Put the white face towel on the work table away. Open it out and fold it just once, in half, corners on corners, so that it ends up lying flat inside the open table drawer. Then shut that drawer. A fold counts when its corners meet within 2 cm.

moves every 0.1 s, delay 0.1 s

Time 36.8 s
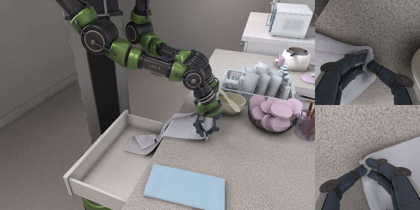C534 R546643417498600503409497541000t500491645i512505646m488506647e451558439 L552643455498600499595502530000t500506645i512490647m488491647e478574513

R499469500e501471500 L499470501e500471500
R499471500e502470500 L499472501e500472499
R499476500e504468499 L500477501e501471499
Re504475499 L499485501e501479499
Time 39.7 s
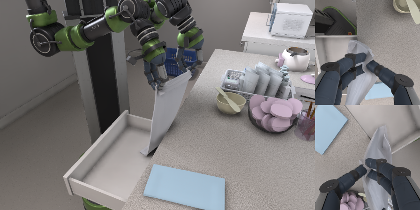C534 R496589412515599503448505585000t500491645i512505646m488506647e402566448 L526587438504599511586502448000t500506644i512490647m488492647e490562520

R445474518497523498500 L468473488507523502500
R447476521497523497500 L468476489507524502500
R449479525496522497500 L468478489507524503500
R451482529496521496500 L467481490507524503500
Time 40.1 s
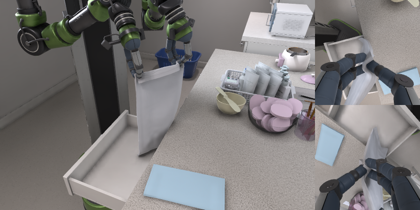C534 R481581418518598496470509595000t500491645i512504646m488506647e389566451 L516580434506598517570508429000t500506644i512490647m488492647e494564513

R453486533495519495500 L467485491507523504500
R456489535495517493500 L468489492506523504500
R461493535495514492500 L469492494505522504500
R466495534496512492500 L471495494504520503500
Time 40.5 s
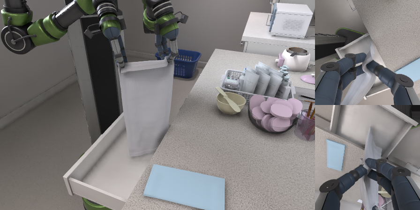C534 R469578427523597489487515598000t500491645i512504646m488506647e378565451 L508576432507597521553515417000t500506644i512490647m488492647e496565508

R472498532497510493500 L474497496503518503500
R477499530497508493500 L476499496502516503500
R482501526498506494500 L480500497501513502500
R486501522498504494500 L483501498500511502500
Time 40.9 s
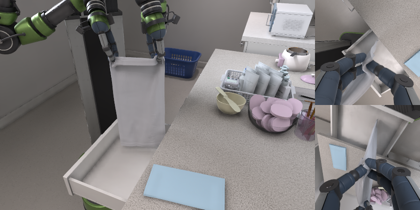C534 R459577437530594482499519598000t500491645i512504646m488505647e367561442 L499575430508597523534519408000t500506644i512490647m488492647e497565505

R490502518499503495500 L487502499500509501500
R493503515499501496500 L490502500499507501500
R495502511
hold
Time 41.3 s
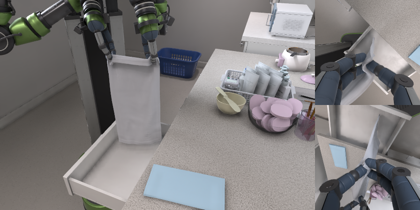C534 R457577442534592480502520598000t500491645i512504646m488505647e365560437 L495576430509597522526519405000t500506644i512490647m488492647e498565505

hold
hold
hold
hold
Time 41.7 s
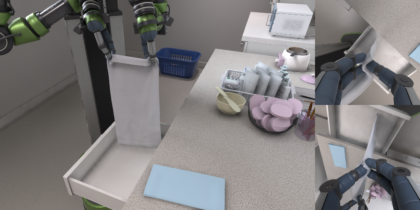C534 R457577442534592480502520598000t500491645i512504646m488505647e365560437 L495576430509597522525519405000t500506644i512490647m488492647e498565506

hold
hold
hold
hold
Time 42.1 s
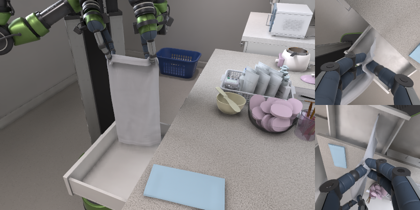C534 R457577442534592480502520598000t500491645i512504646m488505647e365560437 L495576430509597522525519405000t500506644i512490647m488492647e498565506

hold
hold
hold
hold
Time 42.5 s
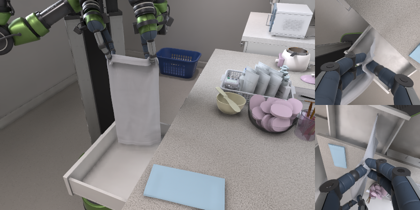C534 R457577442534592480502520598000t500491645i512504646m488505647e365560437 L495576430509597522525519405000t500506644i512490647m488492647e498565506

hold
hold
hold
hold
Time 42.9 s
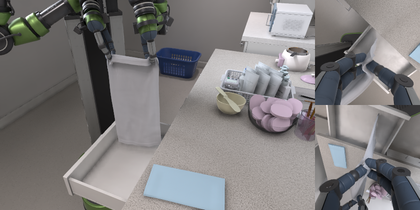C534 R457577442534592480502520598000t500491645i512504646m488505647e365560437 L495576430509597522525519405000t500506644i512490647m488492647e498565506

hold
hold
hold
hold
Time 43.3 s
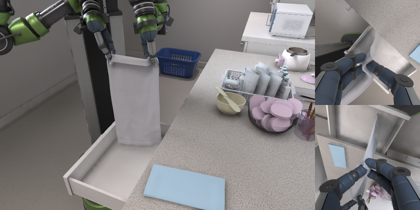C534 R457577442534592480502520598000t500491645i512504646m488505647e365560437 L495576430509597522525519405000t500506644i512490647m488492647e498565506

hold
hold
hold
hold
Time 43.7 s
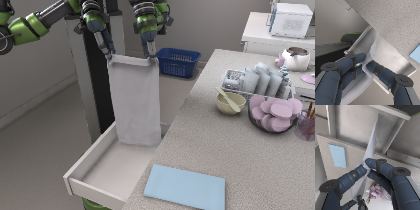C534 R457577442534592480502520598000t500491645i512504646m488505647e365560437 L495576430509597522525519405000t500506644i512490647m488492647e498565506

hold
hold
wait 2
R499507495504505501500 L499506494494503501500
R498513488508510502500 L498512488488505503500
